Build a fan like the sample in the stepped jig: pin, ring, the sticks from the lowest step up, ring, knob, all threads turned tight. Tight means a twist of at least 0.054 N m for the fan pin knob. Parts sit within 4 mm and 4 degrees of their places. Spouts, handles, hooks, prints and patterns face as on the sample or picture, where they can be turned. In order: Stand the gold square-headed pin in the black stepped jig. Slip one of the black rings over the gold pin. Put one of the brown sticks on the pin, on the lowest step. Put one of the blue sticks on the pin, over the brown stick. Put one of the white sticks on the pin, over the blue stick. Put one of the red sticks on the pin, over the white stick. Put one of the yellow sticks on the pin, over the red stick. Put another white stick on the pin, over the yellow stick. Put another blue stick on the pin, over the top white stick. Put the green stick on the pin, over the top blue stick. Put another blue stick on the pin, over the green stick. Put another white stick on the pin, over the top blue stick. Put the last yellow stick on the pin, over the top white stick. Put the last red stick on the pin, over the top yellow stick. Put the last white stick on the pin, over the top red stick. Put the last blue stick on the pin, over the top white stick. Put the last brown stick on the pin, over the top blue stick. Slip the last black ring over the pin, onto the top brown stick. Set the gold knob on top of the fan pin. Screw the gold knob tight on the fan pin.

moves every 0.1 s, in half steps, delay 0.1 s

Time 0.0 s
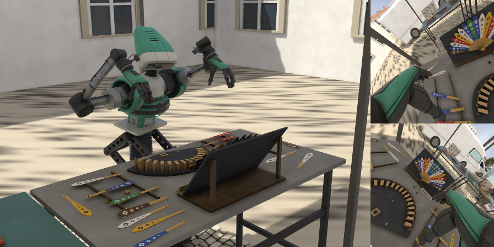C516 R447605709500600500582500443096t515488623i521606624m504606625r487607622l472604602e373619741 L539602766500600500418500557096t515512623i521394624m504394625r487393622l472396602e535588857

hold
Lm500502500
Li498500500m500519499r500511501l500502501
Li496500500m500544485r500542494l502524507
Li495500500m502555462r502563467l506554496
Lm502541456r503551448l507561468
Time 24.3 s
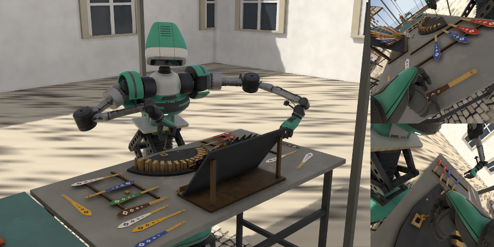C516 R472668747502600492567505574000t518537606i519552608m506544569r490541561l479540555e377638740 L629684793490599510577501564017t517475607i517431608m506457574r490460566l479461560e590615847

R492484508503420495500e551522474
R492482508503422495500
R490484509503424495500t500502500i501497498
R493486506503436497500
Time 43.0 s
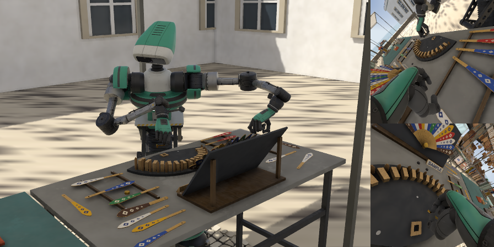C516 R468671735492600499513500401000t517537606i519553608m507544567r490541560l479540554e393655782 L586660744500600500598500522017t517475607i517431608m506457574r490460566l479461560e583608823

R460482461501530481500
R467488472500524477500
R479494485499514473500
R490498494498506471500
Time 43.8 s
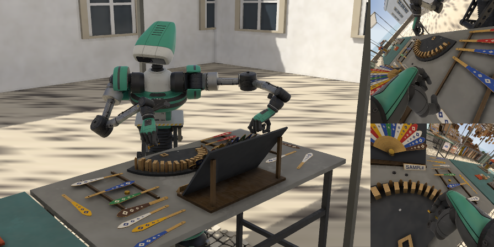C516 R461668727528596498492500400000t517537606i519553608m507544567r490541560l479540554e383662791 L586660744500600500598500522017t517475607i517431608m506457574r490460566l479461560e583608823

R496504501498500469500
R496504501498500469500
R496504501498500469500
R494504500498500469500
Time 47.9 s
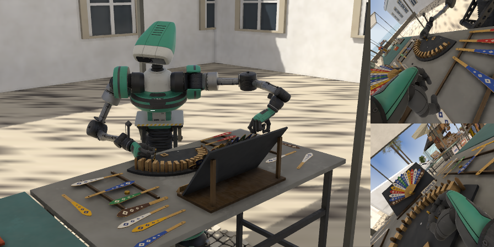C516 R461677727597521492492500400002t518534606i519557608m507544568r490541560l479540555e369676826 L586660744500600500598500522017t517475607i517431608m506457574r490460566l479461560e583608823

Rt499485501i498517500m500499505r500501503
Rt499489500i498512500m500499505r500500502l501499503
Rr500500502
hold
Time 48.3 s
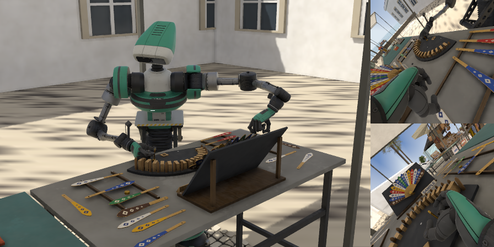C516 R461677727597521492492500400024t516520606i516574608m507543573r490542564l479539558e369676826 L586660744500600500598500522017t517475607i517431608m506457574r490460566l479461560e583608823

Rr500500502l500501501
Rr500499501
Rr500499501l500501501
Rr500499501l500500501
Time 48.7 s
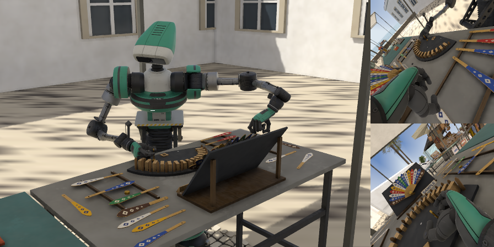C516 R461677727597521492492500400024t516519606i516574608m507543574r490541565l479539559e370676826 L586660744500600500598500522017t517475607i517431608m506457574r490460566l479461560e583608823

hold
hold
hold
hold
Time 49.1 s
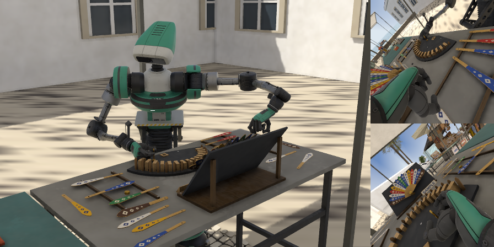C516 R461677727597521492492500400024t516519606i516574608m507543574r490540566l479539560e370676826 L586660744500600500598500522017t517475607i517431608m506457574r490460566l479461560e583608823

hold
hold
hold
hold
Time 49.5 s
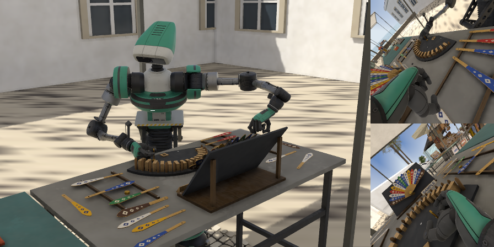C516 R461677727597521492492500400024t516519606i516574608m507543574r490540566l479539560e370676826 L586660744500600500598500522017t517475607i517431608m506457574r490460566l479461560e583608823

R492492500
R482484503
R476478502
R476476502
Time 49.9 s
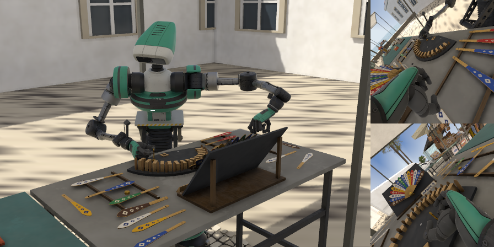C516 R458674728597521492492500400024t516519606i516574608m507543574r490540566l479539560e367675827 L586660744500600500598500522017t517475607i517431608m506457574r490460566l479461560e583608823

R478474502
R480468501e477486498
R486454502
R492438500
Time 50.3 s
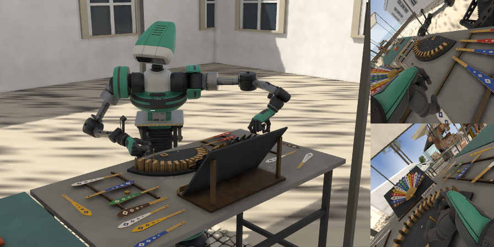C516 R453667728597521492492500400024t516519606i516574608m507543574r490540566l479539560e363673826 L586660744500600500598500522017t517475607i517431608m506457574r490460566l479461560e583608823

R498432501
R500432500
R501444502
R501458502
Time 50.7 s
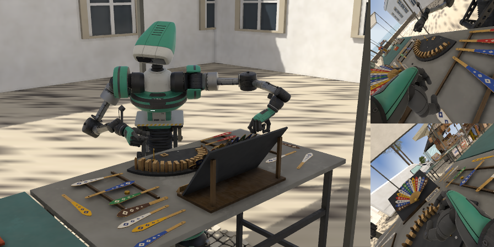C516 R453654728597521492492500400024t516519606i516574608m507543574r490540566l479539560e364673824 L586660744500600500598500522017t517475607i517431608m506457574r490460566l479461560e583608823

R500478500
R500490500
hold
hold
R501504498501490510500t501505500i501494500 L485500498
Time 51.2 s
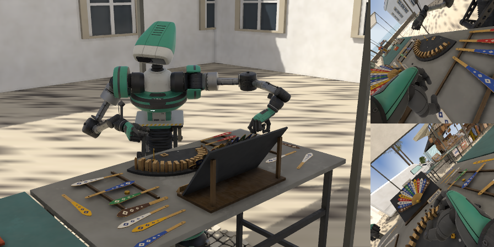C516 R453651728597521492492500400024t516519606i516574608m507543574r490540566l479539560e364673823 L586660744500600500598500522017t517475607i517431608m506457574r490460566l479461560e583608823

R503508497500480523500t501510500i501489500 L470500496
R507510494498468540500t501511500i501490500 L456500491
R508516492495458551500i501495500 L454500492500498500500
R510516491489452559500t499496500i500499499l500500499 L461500492
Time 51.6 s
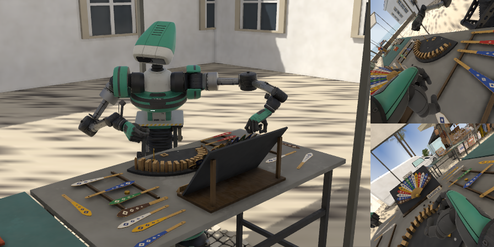C516 R454654728592539507508500400010t517529606i518564608m507543574r490540566l479539560e360664810 L580660743500600500598500521017t517475607i517431608m506457574r490460566l479461560e583609824

R511518493485450560500t500497499i501497498m500500498r500500497l500500497 L474500495
R513516494478450558500t500498500i500499500m500501501r500499500l500500499 L485498498
R514518496473450555500t501503500r500500501l500500501
R514518498469450554500t500504500
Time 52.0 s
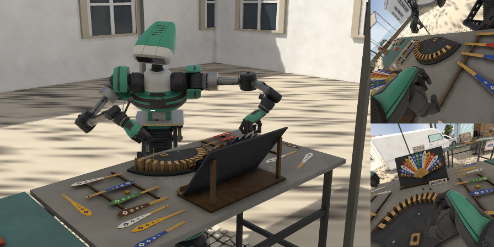C516 R455659727561574528543499410011t517527606i518562607m507543573r490540565l479539558e364654794 L575660742500600500597500522017t517475607i517431608m506457574r490460566l479461560e583609825

R515520500464452551500t500501500i500499500
R515520502461452546500t500502499i500496499m500500498r500500498l501500498
R513522503460452542500t501500500i500499500m499500500r500500499l501500500
R511518503461458533500t500503499i500498499m500500499r500500499l500500499
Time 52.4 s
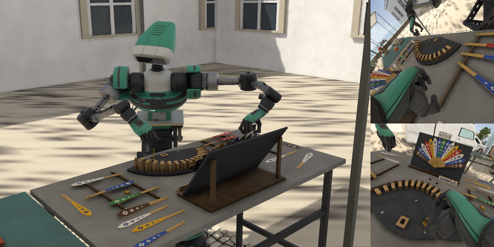C516 R457664727522595522572500430007t517530606i518561607m507544573r490540565l479539559e370647785 L575660742500600500597500522017t517475607i517431608m506457574r490460566l479461560e583609825

R509516504466466526500t500501501i500502501m500500501r500500501l500500501
R505512505474474518500
R503508503482482511500
R502504501491492505500 L500500500
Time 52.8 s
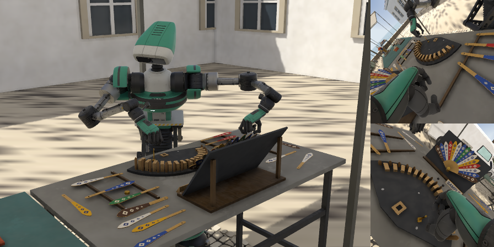C516 R457667726501600503586501448006t518532606i518562608m506544574r490540566l479539559e371645784 L575660742500600500597500522017t517475607i517431608m506457574r490460566l479461560e583609825

R502500501496498501500
hold
hold
hold
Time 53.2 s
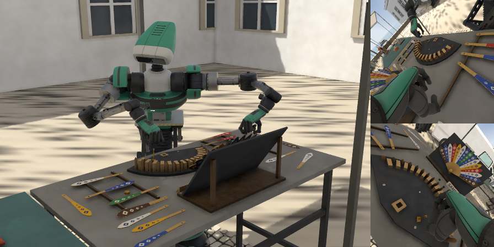C516 R458668726500600500587500450007t518532607i518562608m506544574r490540566l479539560e371645784 L575660742500600500597500522017t517475607i517431608m506457574r490460566l479461560e583609825

R497512505
R496526507
R496532507
R499528502
R501526502
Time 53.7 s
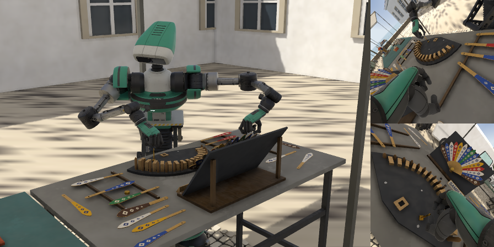C516 R457672728500600500587500450007t518532607i518562608m506544574r490540566l479539560e370648786 L575660742500600500597500522017t517475607i517431608m506457574r490460566l479461560e583609825

R500524500
R498514501
hold
R500500500
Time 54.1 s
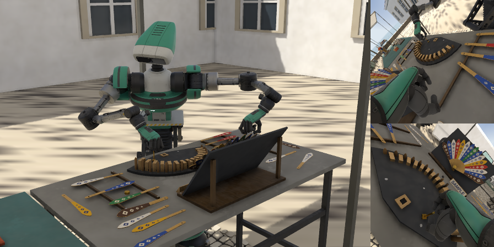C516 R457676728500600500587500450007t518532607i518562608m506544574r490540566l479539560e370649786 L575660742500600500597500522017t517475607i517431608m506457574r490460566l479461560e583609825

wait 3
R501500502t500505500i500495500
R501502502
Ri501495500
Ri501495500
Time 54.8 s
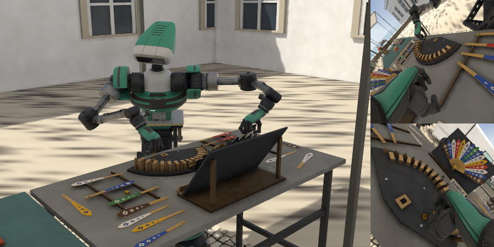C516 R457677728500600500587500450000t518536607i518558608m507544574r490540566l479539560e370649786 L575660742500600500597500522017t517475607i517431608m506457574r490460566l479461560e583609825

Rt500501500i501495500
Rt500501500i500495500
Rt500498499i500498499
Rt500500498i500498498m500500499r500500499l500500499
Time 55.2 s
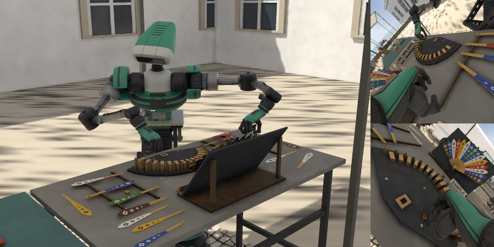C516 R457677728500600500587500450000t518536607i519553609m507544574r490540566l479539560e370649786 L575660742500600500597500522017t517475607i517431608m506457574r490460566l479461560e583609825

Rt500501498m500500497r500500497l500500498
R500496500t500503499l500500497
R500478500m500500497r500500497
R501454502500498500500m500500497r500501498l500501498
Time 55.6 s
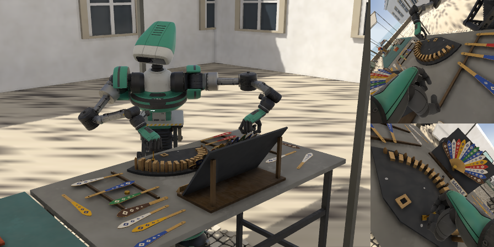C516 R457676728500600500587500450000t517536606i519553607m507544572r490540563l479539557e370649786 L575660742500600500597500522017t517475607i517431608m506457574r490460566l479461560e583609825

R504422505501492498500i500498500r500501498
R509404512503482497500
R521418523507460494500m500500499l501500499
R533452537512438491500
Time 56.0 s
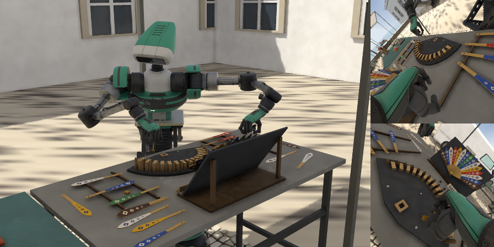C516 R459661729501600502591499458000t517537606i519553608m507544569r490541561l478540556e373643781 L575660742500600500597500522017t517475607i517431608m506457574r490460566l479461560e583609825

R539482543518428489500
R539500543518430491500
R535516536515438494500
R529526529514450496500
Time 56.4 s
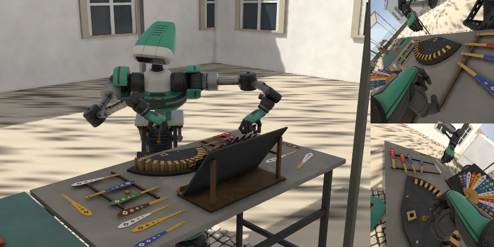C516 R467657738504599515600495506000t517537606i519553608m507544568r490541561l479540555e384643777 L575660742500600500597500522017t517475607i517431608m506457574r490460566l479461560e583609825

R518532520508468500500
R507530511504486499500
R501520502502496499500
hold
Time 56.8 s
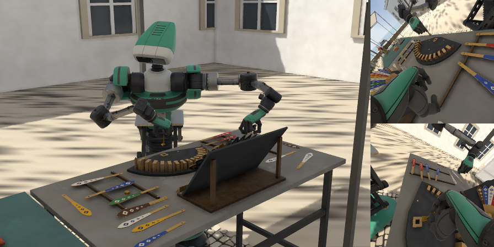C516 R470664742502598521597492525000t517537606i519553608m507544568r490541561l479540555e389644777 L575660742500600500597500522017t517475607i517431608m506457574r490460566l479461560e583609825

hold
hold
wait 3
Ri501497499
hold
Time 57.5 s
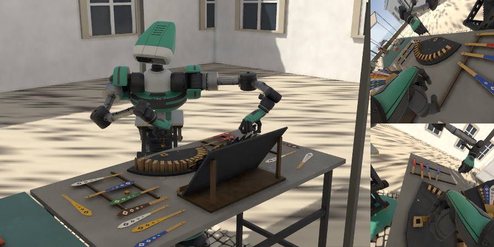C516 R470664742502598521597493525000t517536606i519553608m507544568r490541561l479540555e389644777 L575660742500600500597500522017t517475607i517431608m506457574r490460566l479461560e583609825

hold
R499512504503502497500
R498526507509504494500
R496536507512506492500
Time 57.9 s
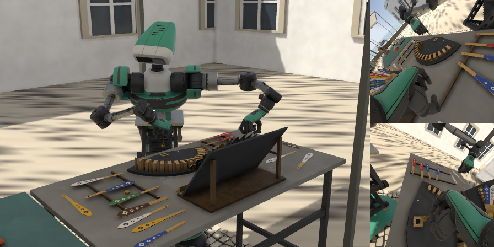C516 R470666742503597522597491524000t517536606i520552608m507544568r490541561l479540555e388646778 L575660742500600500597500522017t517475607i517431608m506457574r490460566l479461560e583609825

R496538507511506493500
R498536507507504496500
R499528504
R500518500502500499500
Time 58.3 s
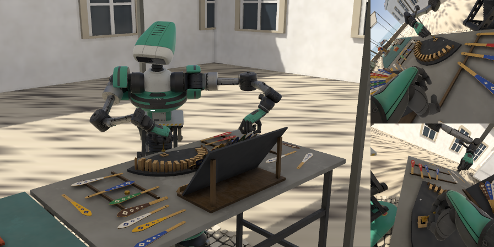C516 R469673744508595529597486520000t517536606i520552608m507544568r490541561l479540555e387651781 L575660742500600500597500522017t517475607i517431608m506457574r490460566l479461560e583609825

R500512500
R500506500
R499504498
R499502496
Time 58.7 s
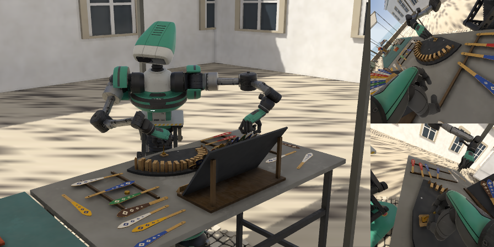C516 R469675744508595529597485520000t517536606i520552608m507544568r490541561l479540555e387651781 L575660742500600500597500522017t517475607i517431608m506457574r490460566l479461560e583609825

R500500494
R501498496498500501500
R499500498494500500500
R499500504485500500500e482496503
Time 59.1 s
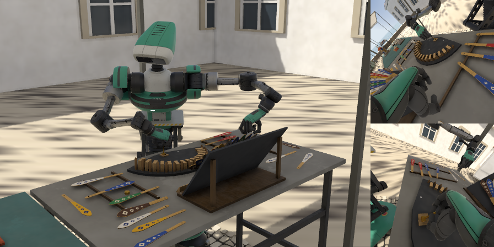C516 R470676743508596528597486520000t517536606i520552608m507544568r490541561l479540555e387651781 L575660742500600500597500522017t517475607i517431608m506457574r490460566l479461560e583609825

R499500511478500502500
R500500516473500501500
R501504518475500501500
R501502512484500500500
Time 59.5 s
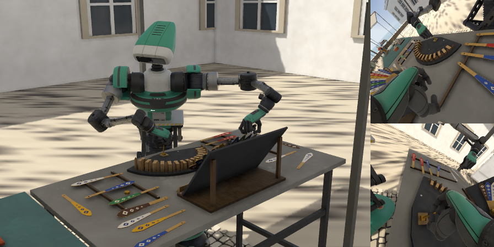C516 R469676744507599513597490522000t517536606i520552608m507544568r490541561l479540555e382651783 L575660742500600500597500522017t517475607i517431608m506457574r490460566l479461560e583609825

hold
hold
hold
hold
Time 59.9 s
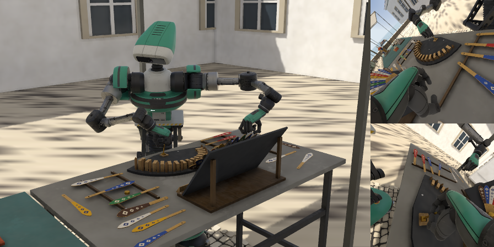C516 R470676745507599508597491523000t517536606i520552608m507544568r490541561l479540555e381651783 L575660742500600500597500522017t517475607i517431608m506457574r490460566l479461560e583609825

R500488500
R499476498504500501500
R502460491515500500500t501503500i500497498
R504452484527500499500
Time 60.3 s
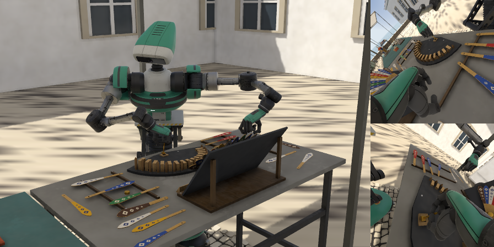C516 R469673745507599510597491522000t517536606i520552608m507544568r490541561l479540555e383650781 L575660742500600500597500522017t517475607i517431608m506457574r490460566l479461560e583609825

R505454482529500498500
R502462485524500498500
R500478492514500498500
R499492498
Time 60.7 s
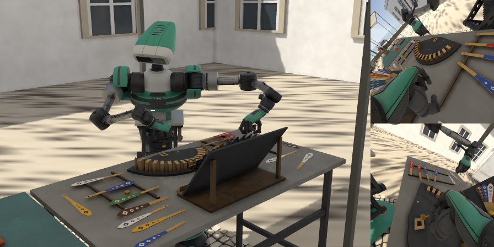C516 R470665742509596528597485520000t517536607i519552608m507544568r490541561l479540555e388646778 L575660742500600500597500522017t517475607i517431608m506457574r490460566l479461560e583609825

R501498502
hold
hold
hold
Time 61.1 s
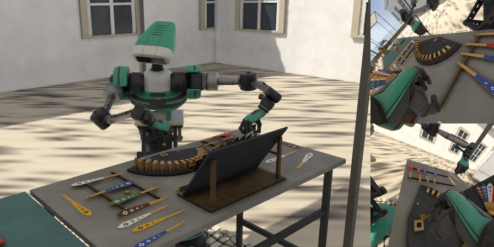C516 R470664742509595529597485520000t517536607i519552608m507544568r490541561l479540555e388646778 L575660742500600500597500522017t517475607i517431608m506457574r490460566l479461560e583609825

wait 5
R499506502494502502500
R499512504490502501500
R500518506485504500500
R499520504485504500500
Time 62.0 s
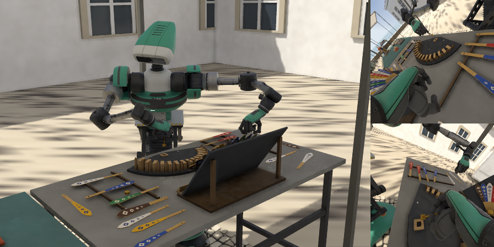C516 R470666743508597524597487520000t517536607i519552608m507544568r490541561l479540555e386647779 L575660742500600500597500522017t517475607i517431608m506457574r490460566l479461560e583609825

R497520505484506502500
R497518505484506502500
R498520507485504500500
R500522506485504500500
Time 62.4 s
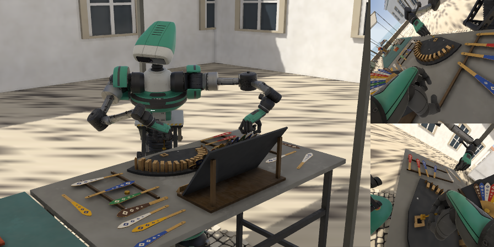C516 R470670743508599513598490517000t517536607i519552608m507544568r490541561l479540555e382650782 L575660742500600500597500522017t517475607i517431608m506457574r490460566l479461560e583609825

R499524504
R501524502496502501500t500503499
R500518500
R500512500
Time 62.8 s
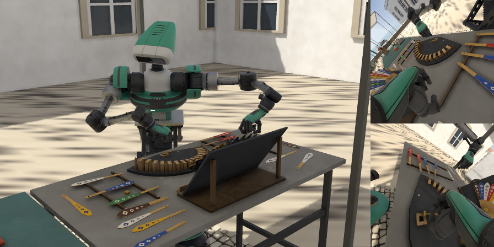C516 R470675744507599508598491516000t518538606i519550607m507544568r490541561l479540555e381652783 L575660742500600500597500522017t517475607i517431608m506457574r490460566l479461560e583609825

Rt500502499
hold
hold
hold
